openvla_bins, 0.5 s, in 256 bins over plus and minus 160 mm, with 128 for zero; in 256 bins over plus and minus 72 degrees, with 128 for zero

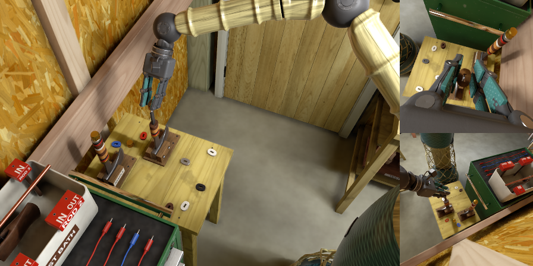R -153 -98 1150, -26 90 35, -91 -35 24, 25. Camera 1215, 0 -57 -82

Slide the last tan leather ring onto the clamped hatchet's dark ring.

123 128 128 128 127 126 43
